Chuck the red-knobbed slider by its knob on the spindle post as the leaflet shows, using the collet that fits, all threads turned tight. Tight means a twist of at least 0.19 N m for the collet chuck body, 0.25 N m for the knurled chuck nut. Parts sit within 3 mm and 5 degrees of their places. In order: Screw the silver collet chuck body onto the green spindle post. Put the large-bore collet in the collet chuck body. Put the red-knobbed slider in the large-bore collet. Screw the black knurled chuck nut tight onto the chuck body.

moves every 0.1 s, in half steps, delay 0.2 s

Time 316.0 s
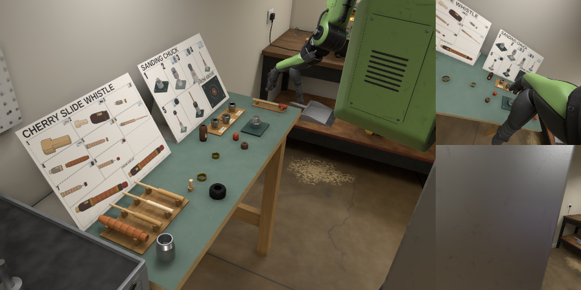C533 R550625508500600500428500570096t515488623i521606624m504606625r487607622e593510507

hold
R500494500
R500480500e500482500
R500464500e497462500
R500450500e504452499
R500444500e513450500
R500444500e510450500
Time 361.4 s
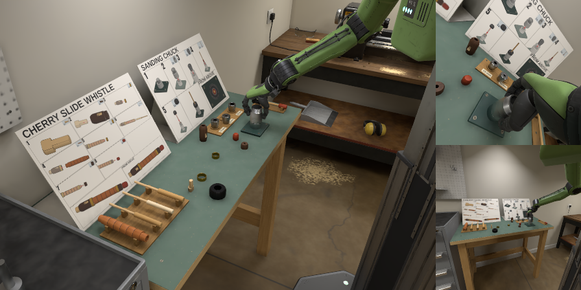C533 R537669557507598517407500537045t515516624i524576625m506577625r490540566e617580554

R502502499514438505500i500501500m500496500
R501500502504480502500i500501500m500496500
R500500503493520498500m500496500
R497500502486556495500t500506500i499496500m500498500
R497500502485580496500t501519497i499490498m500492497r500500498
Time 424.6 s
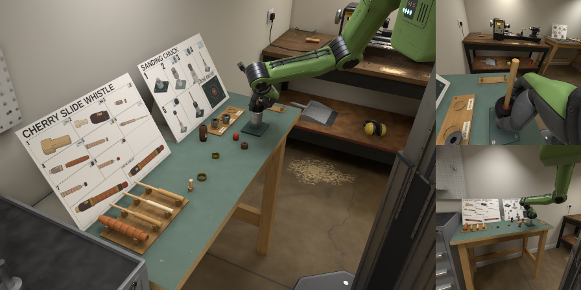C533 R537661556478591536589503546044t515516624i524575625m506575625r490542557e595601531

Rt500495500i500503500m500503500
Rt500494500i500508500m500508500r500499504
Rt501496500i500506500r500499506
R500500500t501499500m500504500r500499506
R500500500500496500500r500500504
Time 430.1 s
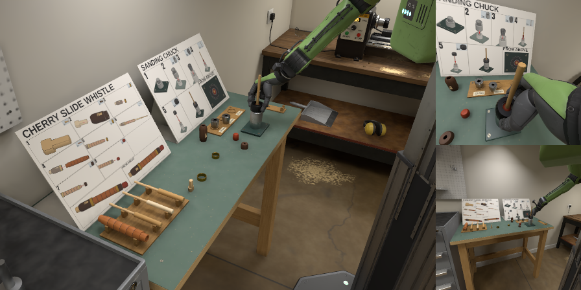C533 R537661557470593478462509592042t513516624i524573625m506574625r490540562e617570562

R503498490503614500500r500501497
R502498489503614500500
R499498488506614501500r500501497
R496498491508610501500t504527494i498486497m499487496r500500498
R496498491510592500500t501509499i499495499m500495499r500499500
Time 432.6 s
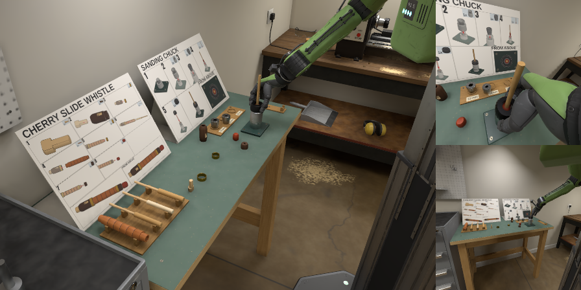C533 R537661557476593472445510583051t515514624i524580626m506579626r490540566e615565564

R495500504502426513500t500499500i500495500m500500499
R500498503504448515500i500494500
R500498500501490504500i500494500
R502500499497530492500t500508499i500496499m500496499
R502502496498562487500t501521497i499490498m500489498r500501498
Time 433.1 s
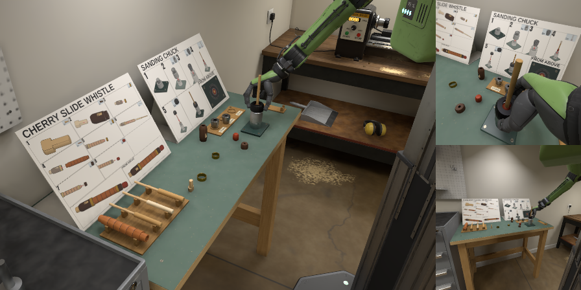C533 R537661557488592463409505542048t515513625i524575626m506577625r490540566e613561566

R506500498500582490500t502532492i498484496m500484496r500500497
R508498497502598496500t503534491i498483496m500484496r500500497
R509498496503608500500t504535490i497482495m499483495r500500497
R508498494502614503500t505535490r500500497
R507500492502614503500
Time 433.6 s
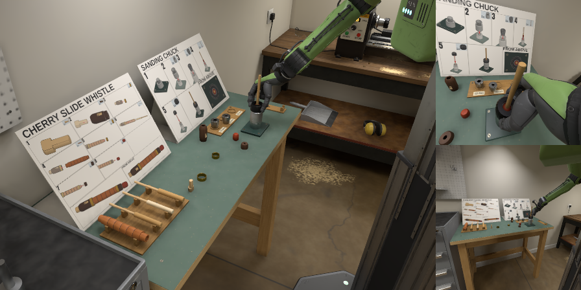C533 R537661557470593478462509592042t514516624i525573625m506574625r490540562e617570561

R506498491503614500500r500501497
R503500490503614500500
R500498490506614501500t504532491i498484496m501485495r500501497
R499498488510610500500t503525495i499488498m501489497
R497500490512592499500t501508499i499496499m500496499r500500501
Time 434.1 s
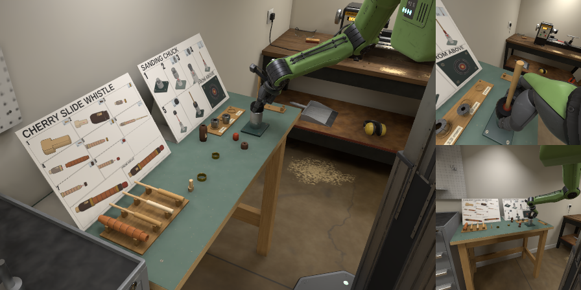C533 R537661556465592518559507580042t514517624i524573625m505574625r490542558e608596540

R497498492512564499500t500499500i499500500m499500500
R502498499504514499500t501496500i499501499m499500499
R505498504494466499500t502495500i499501499m499502499
R508498511490424500500t501495500i500502500m500503500
R505500514490398500500t501494500i500507500m500508500r500499503
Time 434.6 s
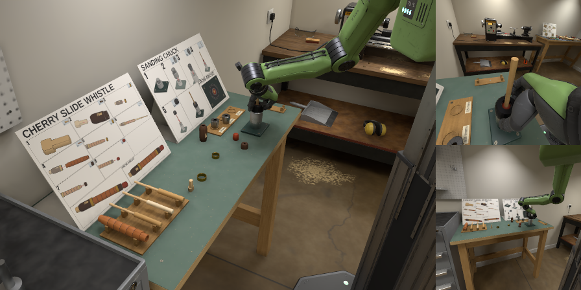C533 R537661556474591532583505555048t514514624i524577625m505577625r490542559e599601533

R504500512493386498500t500496500m501506500r500499505
R502500509496384498500t500498500i500504500m501503500r500499505
R499500508499384498500r500500504
R498500507498384497500t500506500i500495500m500496500r500500503
R496500508498384497500m500495500
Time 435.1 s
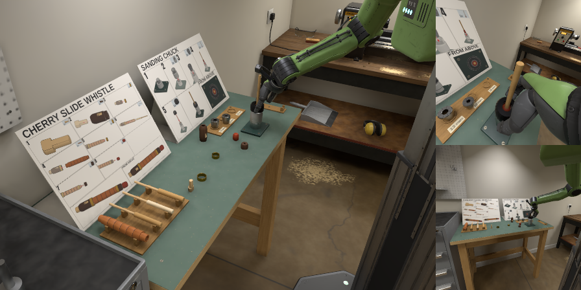C533 R537661557463593493503508600060t515509624i524584625m506584625r490540564e618581553

R495500506498388497500i500495500m500495500
R492502506496396501500t500504500i500495500m500495500
R494500505498406507500t500504500i500495500m500495500
R498500504501424512500t500499500i500495500m500495500
R500498503504446512500t501500500i499499500m501500500
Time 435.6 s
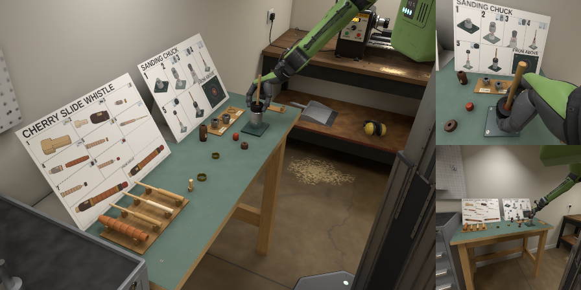C533 R537661557484592465420509560047t515515624i524576625m506577625r490540566e613561566

R501500502501484504500t501513498i499494499m500495499r500500499
R502500499498520494500t502526495i498487498m500489497r500500497
R500502497498552487500t502535491i498482496m499484495
R503500498499572488500t504533491m499484495r500500497
R506500498501586494500t508534490i498481495m499482494r500500497
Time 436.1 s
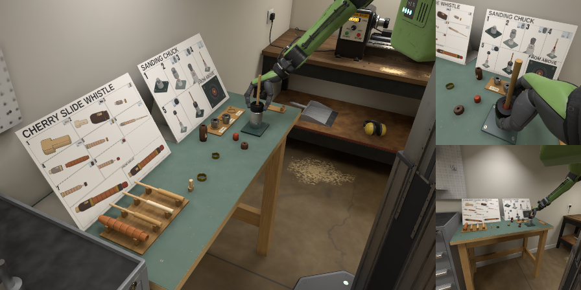C533 R537661557486592464417509555042t511517624i524574626m506575625r490540564e613561566

R509500498502594499500t513534490m499481494
R512500499504598502500t516534490r500500497
R509500496502600503500
R502500489502598503500t520533490i495481495m500485495r500501497
R492502486501592502500t520532491m500489497r500501497
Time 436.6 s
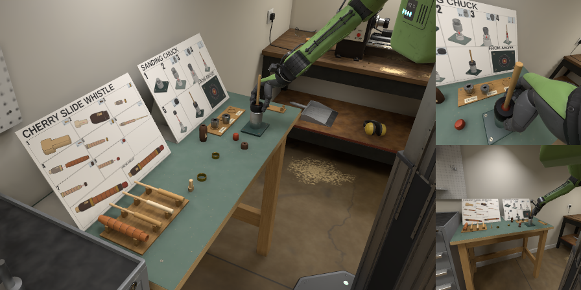C533 R539661558465593486483508598035t505521623i526573625m506569624r490541560e618575559

R483500488501574502500
R477500492500552503500t511526493i498485496m500494498r500501498
R476502498500528503500t512529491i498479495m500489497
hold
hold
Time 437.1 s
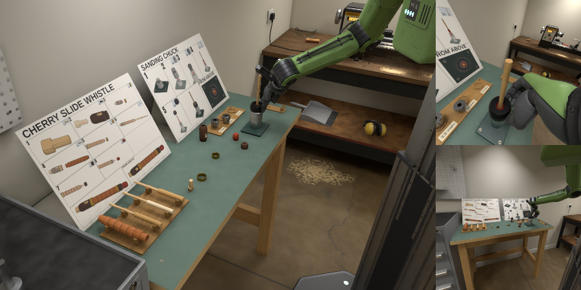C533 R541661556464593509539507592020t502532621i523570625m506564623r490542556e615591546

hold
Rt515521493r500501500
Rt513512498i499489497m500497499r500500502
Rt509492502i500503499m500511501r500499505
Rt512477504i500513500m500518502r500497509
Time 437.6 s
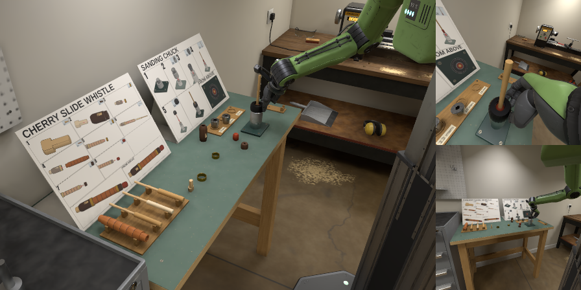C533 R541661556464593509540506591016t501535620i524569626m506562623r490543556e614591546

Rt513474504i500513500m500520502
Rt517475504i500512500r500499505
R495500504500500500500t510489500i500505499m500505500
Rt503499500i500501500
R506498501t499504500i500498500
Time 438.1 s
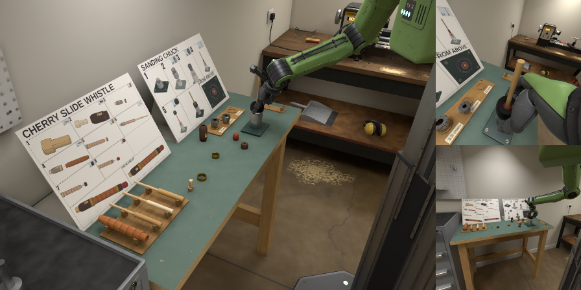C533 R537662556463592508539507592063t516506624i524585625m506583625r490540566e613592545

hold
hold
hold
R499500498
R500498500500496500500
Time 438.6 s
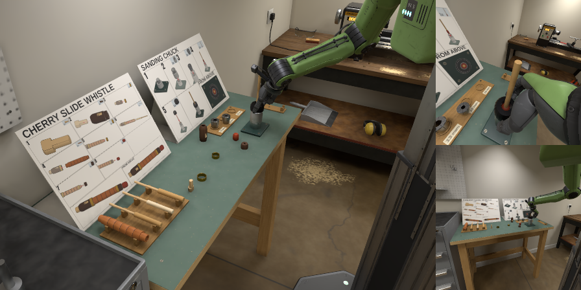C533 R538661557463592508539507592058t515510624i524583625m506583625r490540566e613592545

R501498502500474500500
R499500506497446500500
R496500508497414500500
R496500508498394497500
R496500505498400497500
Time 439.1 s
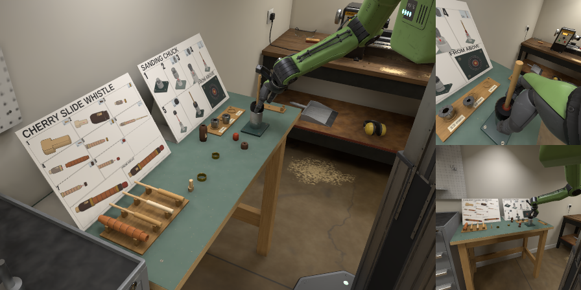C533 R537661557462592494505508600058t515510624i524583625m506583625r490540566e618582553

R497500502498426497500t500504500i500496500m500496500
R497498500499472498500t500505500i500495500m500495500
R500498497500514500500i500495500m500495500
R504500495500544503500t500504500i500495500m500495500
R504500495501556502500t500504500i500495500m500495500
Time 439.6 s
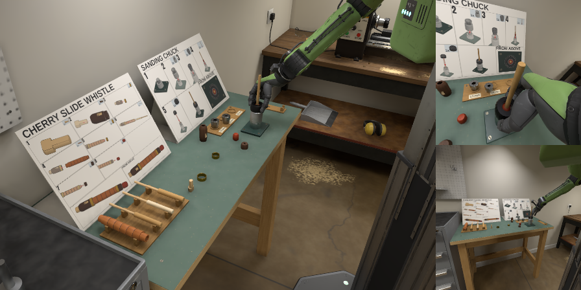C533 R537661557471593478460509591050t515514624i524579625m506579625r490540566e617569562

R502500496501552502500t500499500i500495500m500495500
R499500496501540502500t500505500i500497500m500498500
R500500497500524500500t501518497i499492499m500492498r500501498
Rt503531492i498487497m500487495r500500497
Rt504534490i498484496m500483494r500500497
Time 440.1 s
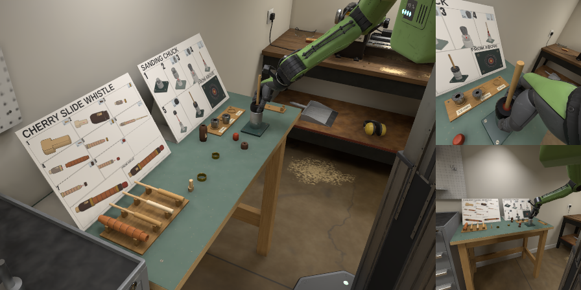C533 R537661557463593491497508600044t514516625i524575626m506576626r490540565e618580555

Rt505534490i498481495m499481494r500500497
R503498500500502500500t505534490r500500497
R503498500500512500500r500500497
R502500499500524500500i497482496r500501497
R503500498500536500500
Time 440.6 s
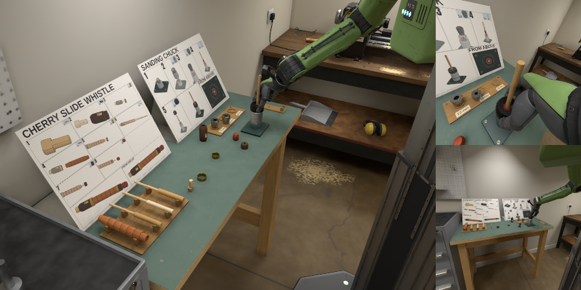C533 R537661557463593492500508600042t513517624i525574625m506575625r490540560e618581554

R505500496500544500500t508535489m500482494r500501497
R505500496500544500500
R503500498500536500500t512534490r500501498
Rt514533490i496481495m499480493
R502500499500510497500t516533490m498479493r500501499
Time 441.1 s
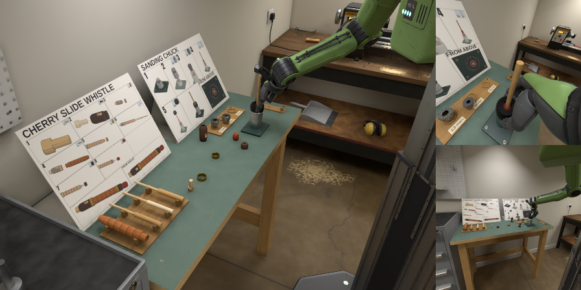C533 R537661556462592505531508595041t507520623i525574626m507577626r490542557e615590547

hold
R498500501500504500500t517533490i496480495
hold
hold
R498502501500514500500t518534489m500482493
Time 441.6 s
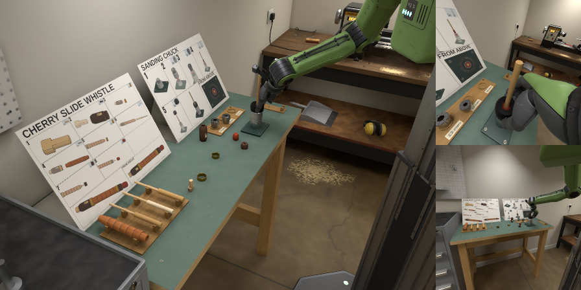C533 R538661556462592506534508594040t509519624i525574626m506575625r490543556e614590546

R497502500500526500500
R496500498500532500500t519535489m499483494
R496500498500532500500
R497502500500524500500t521534489i495479494
hold
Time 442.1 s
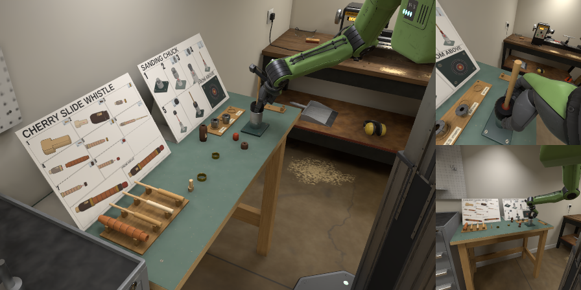C533 R538661556464592513549507587040t509519624i525575626m505573625r490543556e611594543

R491502504t520535488m501486495
hold
hold
R488500504500514503500
R487500502501526502500
R487502502501532502500
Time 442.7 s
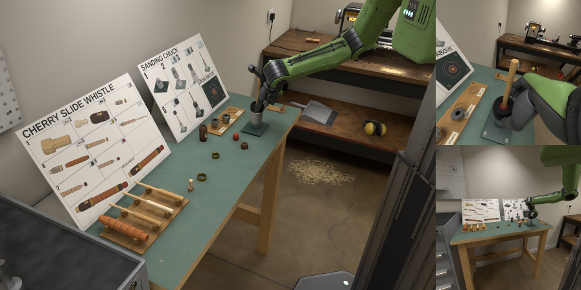C533 R539661556465592515553507585039t511519624i524574626m506571625r490543556e610595541

R487502502501532502500
R488502504501522502500
Rt508531491i499482496
hold
hold
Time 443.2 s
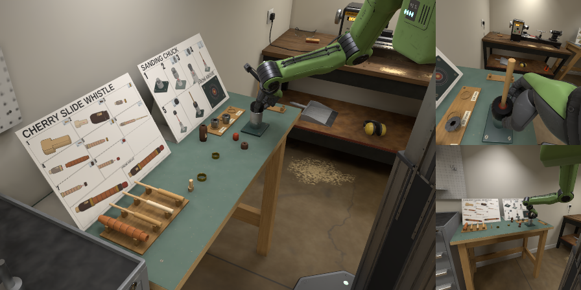C533 R539661555468592523569506573036t509521623i523574625m506570624r490543556e606599538

R486500508t509523495i499486497m500491497
Rt504508499i500495499m500497499
Rt501499500i500501500m500501500
Rt501497500i500502500m500502500
Rt502496500i500503500m500503500
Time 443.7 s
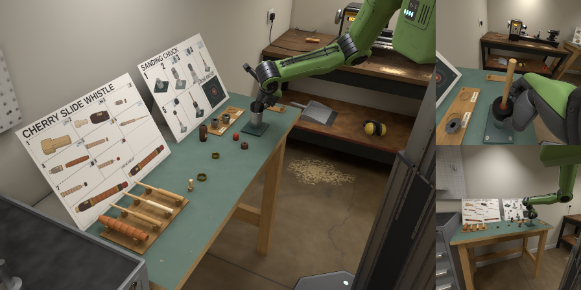C533 R539661555469592523570506571037t505521623i524575626m505571624r490543556e605599537

R494498505t502496500i500503500m500503500
R505488494t506488501i500511500m501512501r500498504
R519478478500500500500t508487502m501515501r500497506
R534464465t507491501i500506499m501512500r500497507
R546454455500498503500i500501500m500503500r500499506
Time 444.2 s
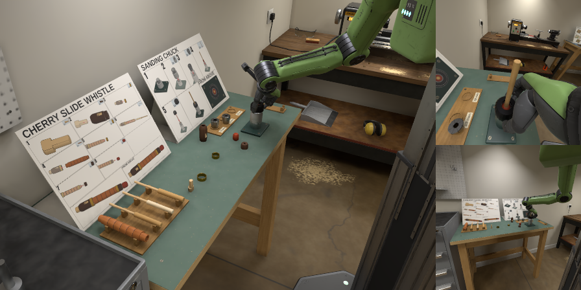C533 R538660555468592523570506572056t509511623i524584626m506581625r490541558e606598538

R553436450499494508500t502501500
R556422448498488514500m500498500r500501503
R556416448496484515500
R551422452495482516500
R538440464494486512500
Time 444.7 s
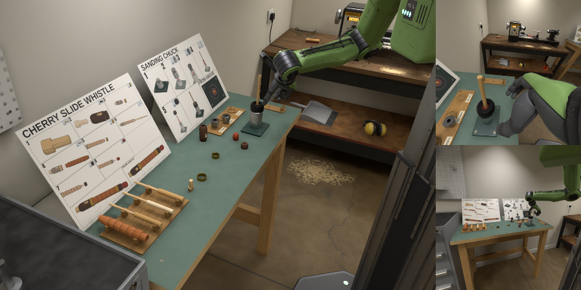C533 R551644543460589521565511576066t515506624i524587626m506588625r490540565e620591544

R522460476496490508500
R509480488
hold
hold
hold
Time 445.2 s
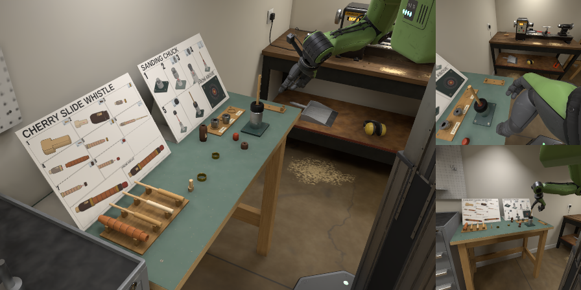C533 R558632536451586515556518581066t515506624i524587626m506587625r490540566e625584549

R502500499
hold
hold
hold
hold
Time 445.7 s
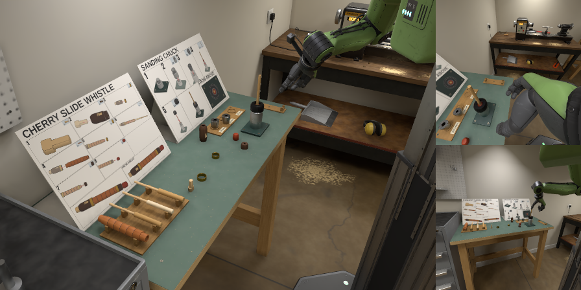C533 R558632535452586515556518581066t515506624i524587626m506587625r490540566e625585549

hold
hold
hold
hold
hold
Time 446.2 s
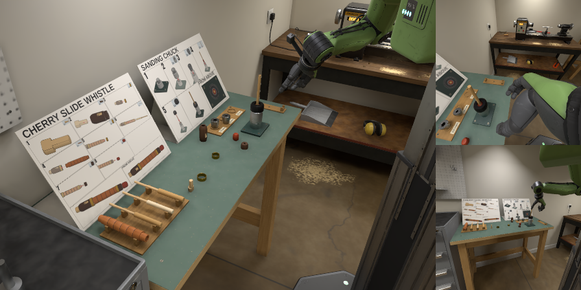C533 R558632535452586515556518581066t515506624i524587626m506587625r490540566e625585549

done
